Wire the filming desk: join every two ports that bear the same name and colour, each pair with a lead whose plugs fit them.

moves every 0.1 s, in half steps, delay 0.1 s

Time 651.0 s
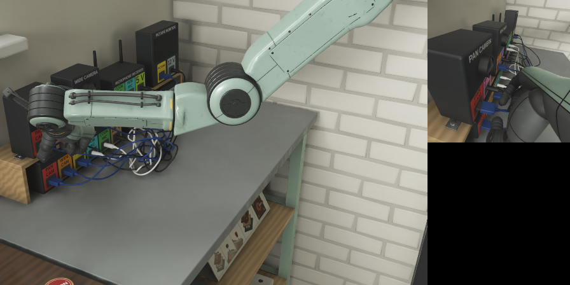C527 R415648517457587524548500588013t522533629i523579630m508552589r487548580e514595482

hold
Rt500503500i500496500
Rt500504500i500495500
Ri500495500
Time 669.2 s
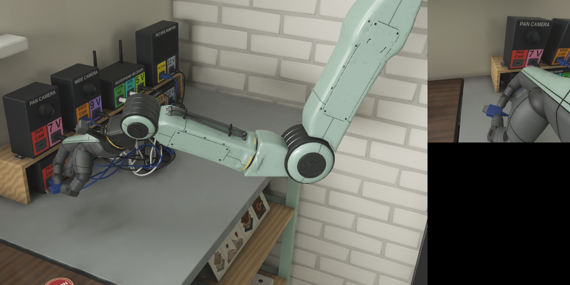C527 R425652487456586473448501586006t522538629i524572632m508554575r486552567e553628486

R496488533501546497500
R494488534501546497500
R494490534501546497500
R494490534501544497500
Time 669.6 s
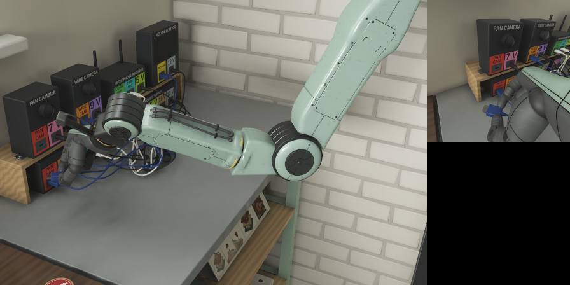C527 R424650495451586489480501598006t522538629i524572632m508554575r486552567e545625483

R495488535501544497500
R493488536501544497500
R491490535501544496500
R489492535501544496500
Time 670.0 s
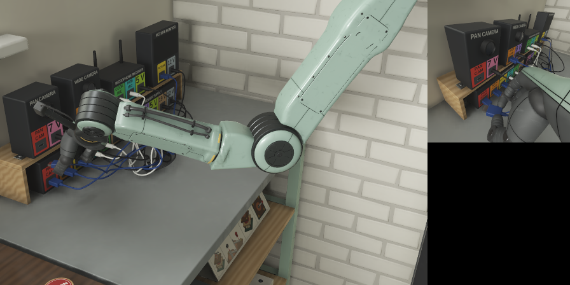C527 R423648503451587506513501599006t523538629i524572632m508554575r486552567e535620481

R487494538501542497500
R487494538499536498500
R486496534499528498500
R486498528499516498500
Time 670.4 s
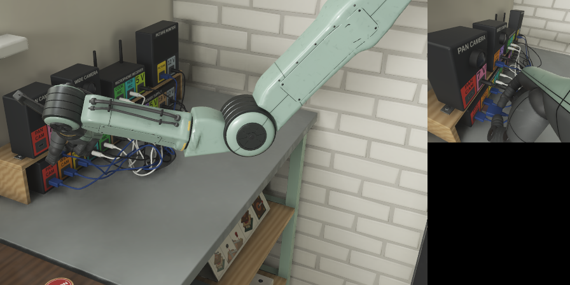C527 R420647512457588520542500591006t523538629i524572632m508554575r486552567e521610481

R489498523t504527485i506475483
R494498513t503523488i505478486m500501498r500501498
Rt503519491i504482489m500501497
Rt502515493i503485492m500500498
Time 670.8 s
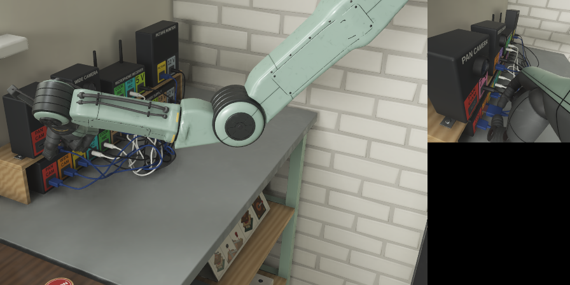C527 R418646516458588521546500589006t523538629i524572632m508555574r486553566e516606482

Rm500499501r500500501
hold
R500500500502500499500
R493500504506502500500
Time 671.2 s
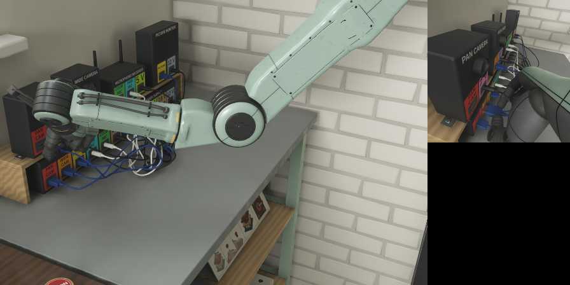C527 R418646516458588521546500589006t523537629i524572632m508554575r486553566e516606482

R484500508509502501500
R481500506507502502500
R484500508
R487500506500500500500
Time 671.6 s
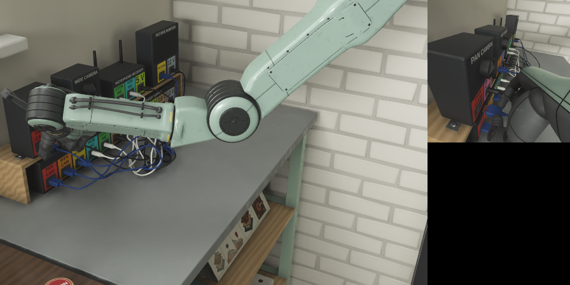C527 R415647517458587527547496588006t523537629i524572632m508554575r486553567e514603482

R491498505
R493500504
R495500504
hold
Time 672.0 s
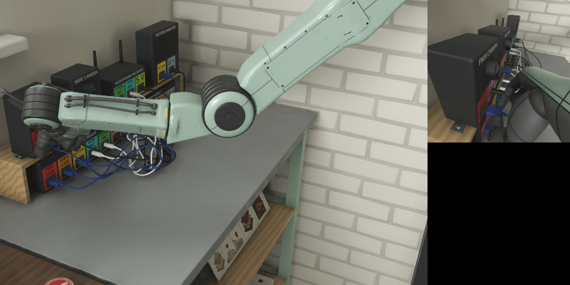C527 R413647518458587526547496588006t522537629i524572632m508554575r486553567e511601482

Rt503518491i504482489m500500501r500499501
Rt503521489i504480487
Rt503524487i505477485
Rt504526485i506475483
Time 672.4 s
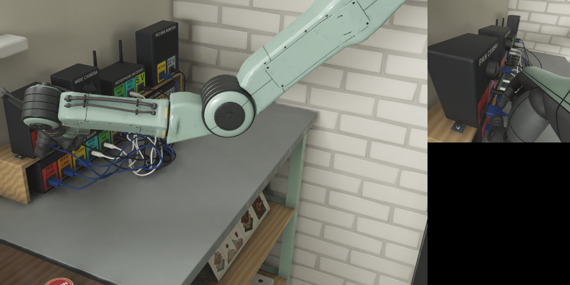C527 R413647518458587526547496588006t522538629i524572632m508554575r486552568e511601482

Rt504528484i505473481
Rt505530482i506472479
hold
R498500501
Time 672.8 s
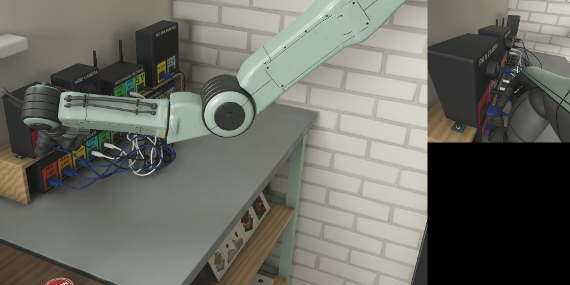C527 R413647518458587526547496588006t522538629i524572632m508554576r486552568e511601482

hold
hold
R497500499498506501500
R497500499496510501500
R496500499
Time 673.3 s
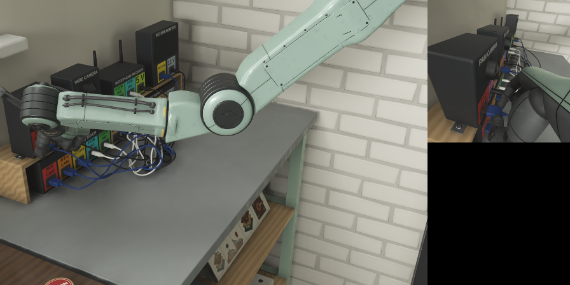C527 R413647518459587527550497587006t522538629i524572632m508554576r486552568e510600482

R494500502
R493500504500502500500
R491500505500504500500
R491500503
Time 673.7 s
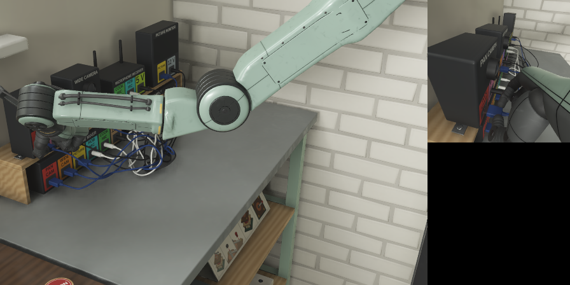C527 R412647518459587527552497585006t521538629i524572632m508554576r486552568e509598482

R491500503
R491500503
hold
R491500503500502500500
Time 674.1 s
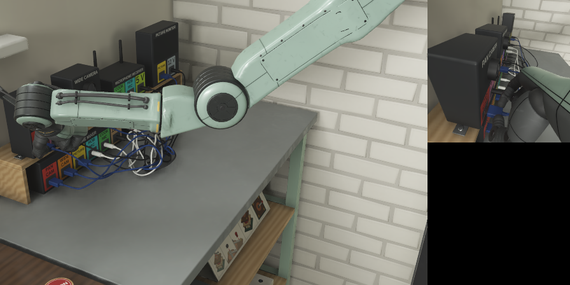C527 R412647518459587528553497585006t521538629i524572632m508554576r486552568e507597482

hold
R492500503
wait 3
Rt505523488i504477486
R495500504t502508497i502491496
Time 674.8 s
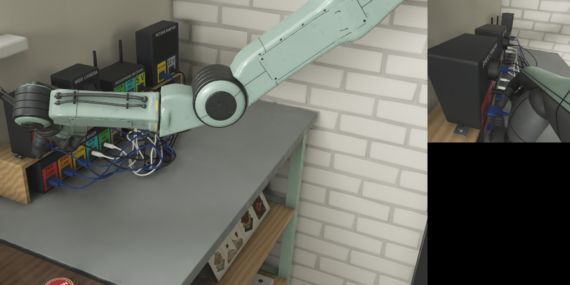C527 R412647518460587528554497584006t520538629i524572632m508554576r486552568e507596482

Rt500499500i499500500
R494500502500500500500i499501500
R494500502t500498500
R498502501i500501500
